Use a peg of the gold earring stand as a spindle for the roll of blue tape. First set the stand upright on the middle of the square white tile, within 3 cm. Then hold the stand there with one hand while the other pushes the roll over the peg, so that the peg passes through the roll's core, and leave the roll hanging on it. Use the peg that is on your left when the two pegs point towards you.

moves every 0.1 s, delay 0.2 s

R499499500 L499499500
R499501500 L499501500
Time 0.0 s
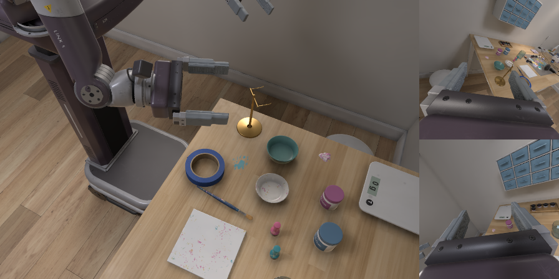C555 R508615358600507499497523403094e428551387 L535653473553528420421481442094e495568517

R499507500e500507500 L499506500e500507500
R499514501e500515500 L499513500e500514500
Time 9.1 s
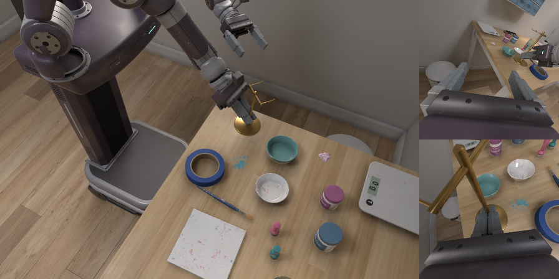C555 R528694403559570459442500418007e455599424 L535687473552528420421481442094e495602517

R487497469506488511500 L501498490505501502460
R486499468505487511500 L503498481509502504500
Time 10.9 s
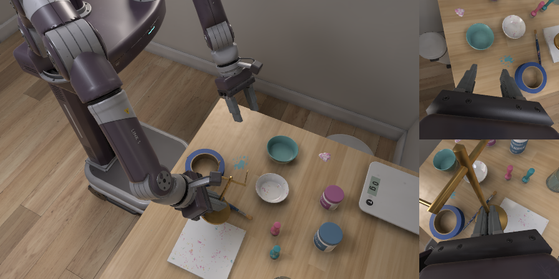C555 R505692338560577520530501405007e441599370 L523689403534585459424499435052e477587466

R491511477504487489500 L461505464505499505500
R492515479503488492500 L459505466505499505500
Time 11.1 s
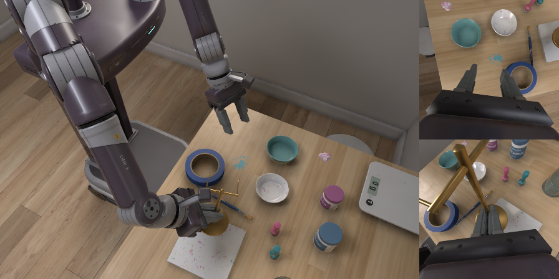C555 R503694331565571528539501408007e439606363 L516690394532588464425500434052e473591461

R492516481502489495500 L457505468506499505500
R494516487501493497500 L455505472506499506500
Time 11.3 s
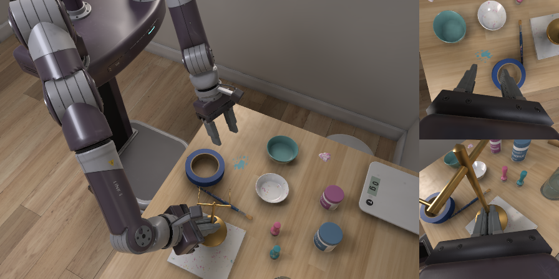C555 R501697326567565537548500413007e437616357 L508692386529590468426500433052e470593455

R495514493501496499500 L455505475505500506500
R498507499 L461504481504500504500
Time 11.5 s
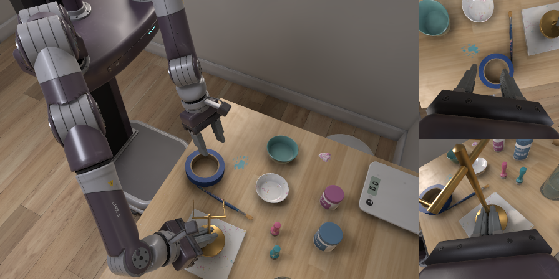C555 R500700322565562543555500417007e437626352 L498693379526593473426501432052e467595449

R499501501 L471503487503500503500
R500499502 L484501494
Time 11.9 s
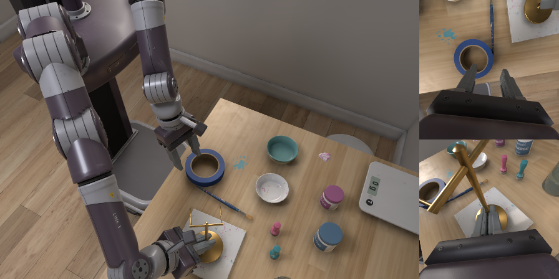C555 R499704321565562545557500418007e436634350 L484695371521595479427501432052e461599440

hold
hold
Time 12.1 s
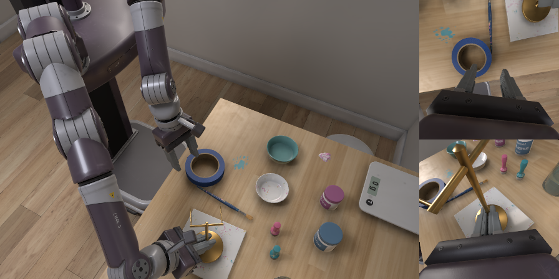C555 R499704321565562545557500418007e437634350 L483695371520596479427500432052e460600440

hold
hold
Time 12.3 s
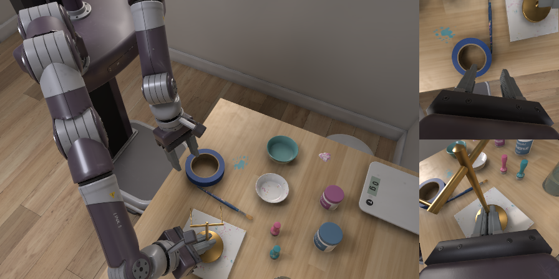C555 R499704321565562545557500418007e437634350 L483695371520596479427500432052e461600440

R500497502
R500497503 L500498503
hold
R499498503
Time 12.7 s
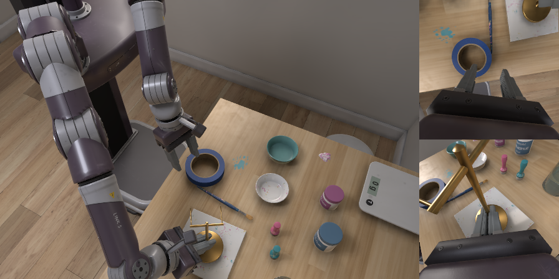C555 R499704321565562545557500418007e437634350 L483695371520596479427500432052e461600440

hold
hold
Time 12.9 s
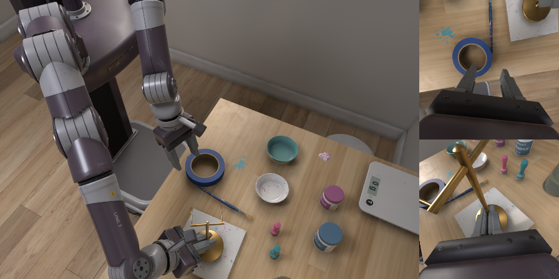C555 R499704321565562545557500418007e437633350 L484695371520596479427500432052e461599440

hold
R499500501
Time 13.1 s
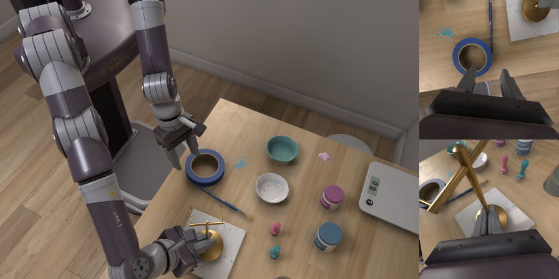C555 R499704321565562545557500418007e437633350 L484695371520596479427500432052e461599440

R499503501
R499504502
R500504502
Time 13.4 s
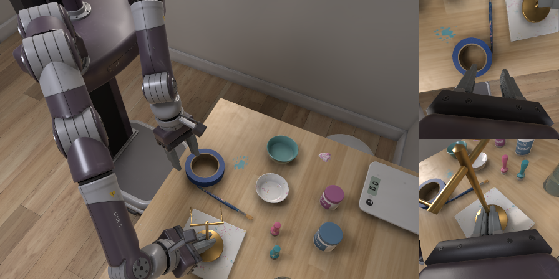C555 R499704321564562545557500418007e437634350 L484695371520596479427500432052e461599440

R499498502
hold
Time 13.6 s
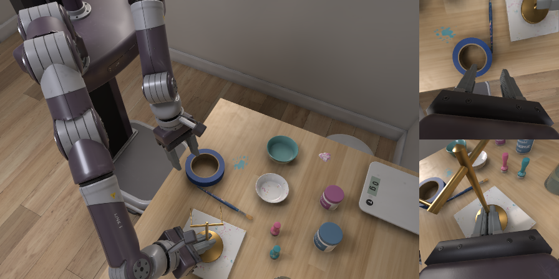C555 R499705321565562545557501418007e437635350 L483695371520596479427500432052e461599440

R500498501
hold
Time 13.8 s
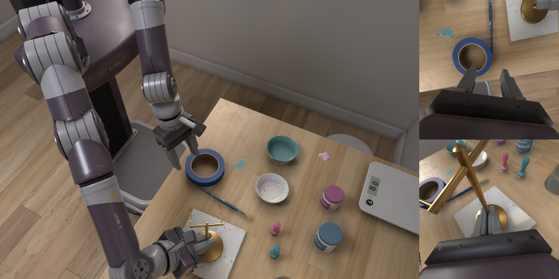C555 R499705322565562545557501418007e437635350 L483695371520596479427500432052e461599440

hold
hold
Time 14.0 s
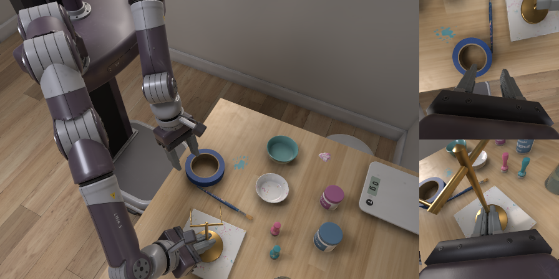C555 R499705322565562545557501418007e437635350 L484695371520596479427500432052e461599440

R500498501 L501507500
L504515498
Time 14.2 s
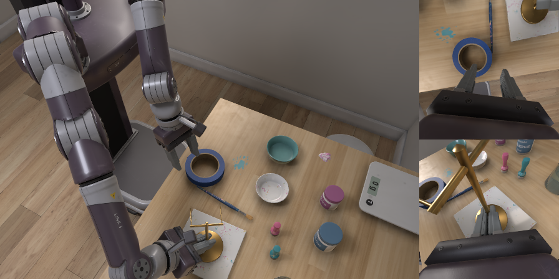C555 R499705322565562545557501418007e437635350 L483695371520596479427500432052e461599440

R500499501 L506525496
L507530495
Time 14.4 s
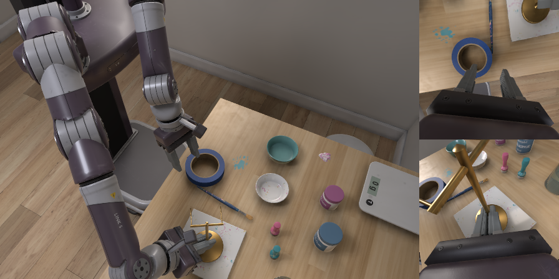C555 R499705322565562545557501418007e437635350 L484697371520596479427500432052e461600440

L507527495
L505520496
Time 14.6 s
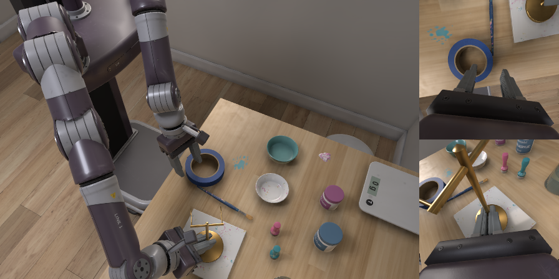C555 R499705321565562545557501418007e437635350 L485703370520596479427500432052e462604438

L503512498
L501506500
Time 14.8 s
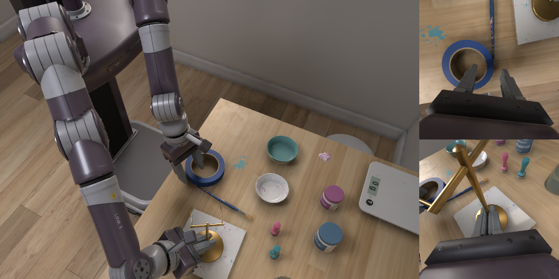C555 R499705321565561545557501418007e437635350 L487708368520596479427500432052e463610436

hold
hold
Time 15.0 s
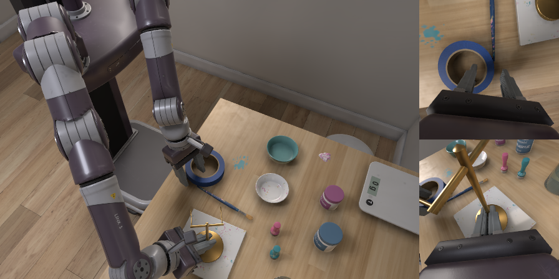C555 R499705321565562545557501418007e437635350 L487711368520596479427500432052e464613435

hold
L500499501499500500460
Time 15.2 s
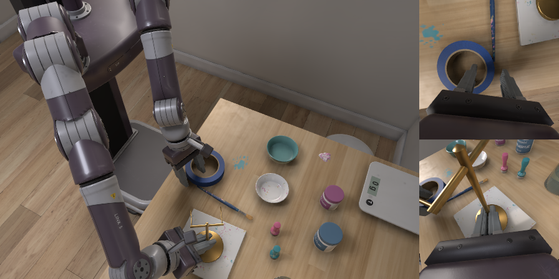C555 R499705321565562545557501418007e437635350 L487711368520596479427500432052e464613435

L500499501500500500460
L500499501500500500464
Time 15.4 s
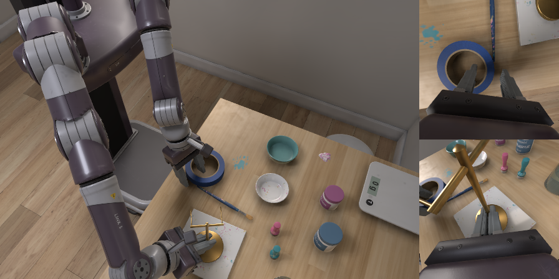C555 R499705321565561545557501418007e437635350 L487711368520596479427500432050e464613435

hold
hold
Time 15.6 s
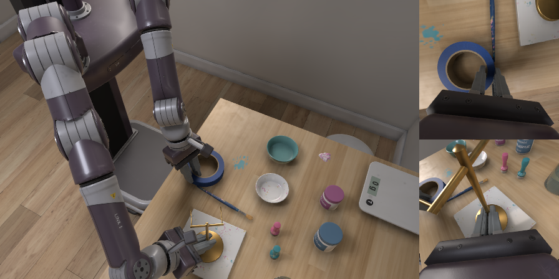C555 R499705321565562545557501418007e437635350 L487711368520596479427500432019e464613435

hold
L499493502499499501500
L499486501498498502500
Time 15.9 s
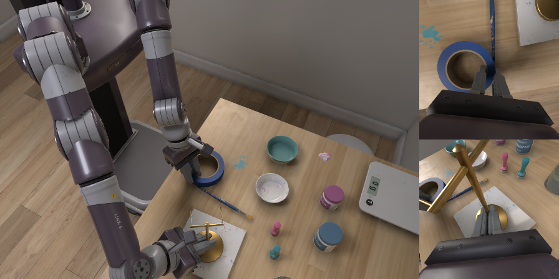C555 R499705321565562545557501418007e437635350 L487711368520596478427500432019e464613435

L500478500497495503500
L500474498495492505500
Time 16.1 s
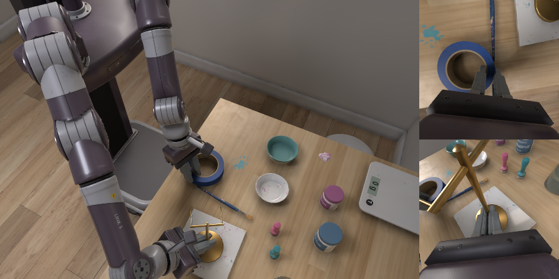C555 R499705321565562545557501418007e437635350 L487710368519596478427498431019e464612435

L503476495493489505500
L505482491491487504500
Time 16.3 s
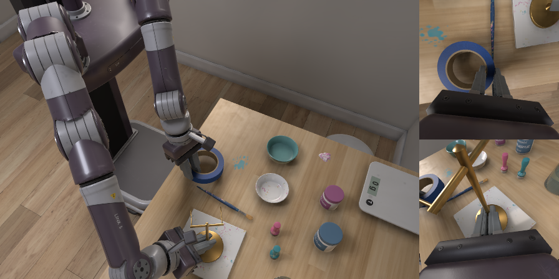C555 R499705321565562545557501418007e437635350 L487705367517595476431494428019e464609436

L507487489490485503500
L508489488490484503500
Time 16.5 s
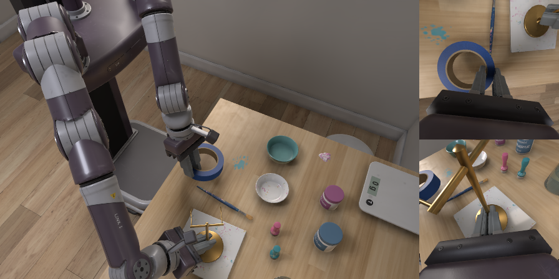C555 R499705321565562545557501418007e437635350 L488700366516595472438488423019e465605437

L508489489490485503500
L507489490489485504500
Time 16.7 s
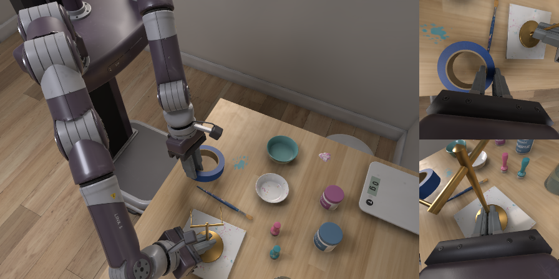C555 R499705321565562545557501418007e437635350 L490698363518593467447480417019e465604438

L507489491489485504500
L508489490488486504500
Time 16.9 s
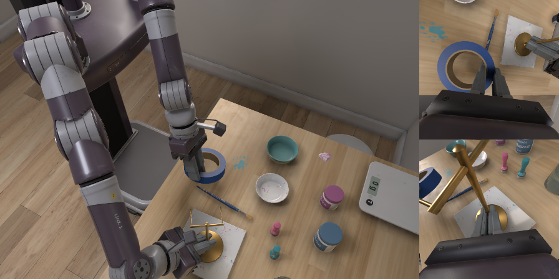C555 R499705321565561545557501418007e437635350 L492696360519590462457473414019e465604438

L508490491488486505500
L508489492489486506500
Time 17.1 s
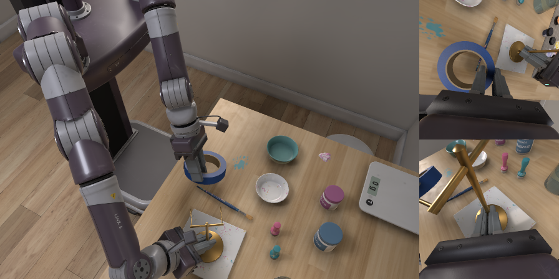C555 R499705321565562545557501418007e437635350 L493694358521588457468464412019e466604439

L508489492489487507500
L508489492488487507500
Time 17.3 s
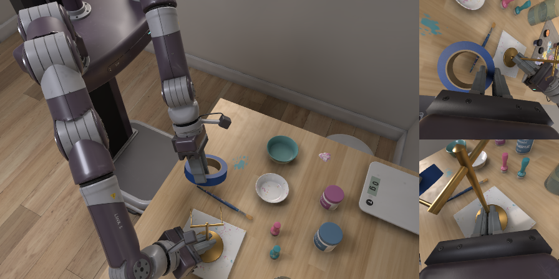C555 R499705321565561545557501418007e437635350 L495692356522585451479455413019e466604440

L508490493488487507500
L508490494489487508500
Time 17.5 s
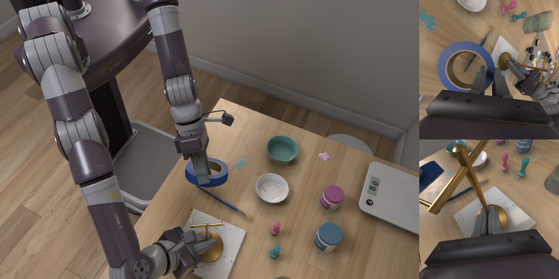C555 R499705321565561545557501418007e437635350 L497690354522582447490448415019e467604441

L508490494488488509500
L508490494488488509500
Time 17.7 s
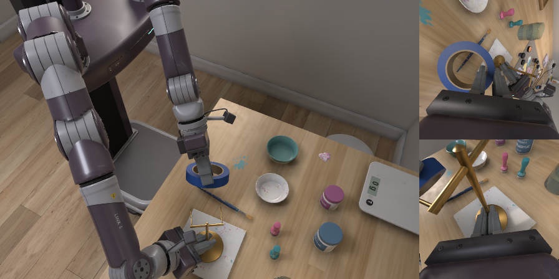C555 R499705321565561545557501418007e437635350 L499688352524578442501440420019e467605442

L508491495488489509500e503506503
L508492495488489510500e504505503
